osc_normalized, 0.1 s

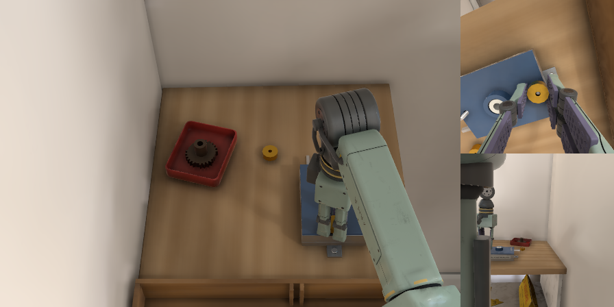R 600 -93 58, 0 0 -100, 36 93 0, 26. Camera 691 514 992, 7 -62 -78, -100 -3 -6

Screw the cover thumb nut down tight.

[0.000, 0.000, 0.002, 0.002, 0.001, -0.184, 1.00]
